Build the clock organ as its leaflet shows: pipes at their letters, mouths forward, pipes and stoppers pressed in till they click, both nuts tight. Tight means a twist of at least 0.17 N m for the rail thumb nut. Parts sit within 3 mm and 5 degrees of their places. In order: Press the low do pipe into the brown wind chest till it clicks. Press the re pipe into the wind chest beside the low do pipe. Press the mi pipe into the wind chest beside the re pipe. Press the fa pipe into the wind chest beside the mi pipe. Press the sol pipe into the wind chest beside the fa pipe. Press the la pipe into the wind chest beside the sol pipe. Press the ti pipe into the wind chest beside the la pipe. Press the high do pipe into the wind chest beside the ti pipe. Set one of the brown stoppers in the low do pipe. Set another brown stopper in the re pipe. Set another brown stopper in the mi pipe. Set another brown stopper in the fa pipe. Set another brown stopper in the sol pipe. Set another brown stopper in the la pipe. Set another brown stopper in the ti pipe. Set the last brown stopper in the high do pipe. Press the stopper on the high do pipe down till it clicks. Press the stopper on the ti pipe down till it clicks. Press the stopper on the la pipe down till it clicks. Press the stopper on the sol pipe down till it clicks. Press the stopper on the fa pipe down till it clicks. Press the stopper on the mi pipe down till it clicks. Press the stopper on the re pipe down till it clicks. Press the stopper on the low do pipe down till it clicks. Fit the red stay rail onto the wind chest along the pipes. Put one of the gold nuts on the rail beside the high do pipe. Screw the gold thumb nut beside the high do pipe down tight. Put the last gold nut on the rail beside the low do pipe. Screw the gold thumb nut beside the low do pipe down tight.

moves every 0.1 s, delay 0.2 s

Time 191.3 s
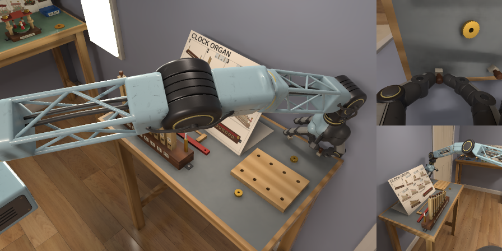C543 R614683421516596522435493576011t500482676i530619662m500516678r470618663e501584362

R474474477
R468477474
R464479472
R461478470
R459476470
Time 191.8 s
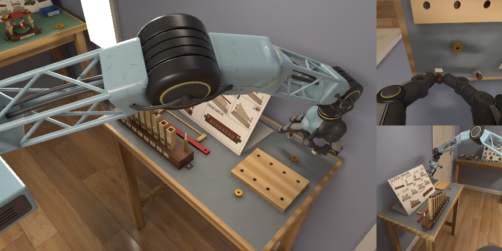C543 R601671410516596522435494576011t500482676i530616664m500516678r470614666e496555347

R456476473e477452469
R453478480
R450480488
R448482498500504501500
R447484506500510501500
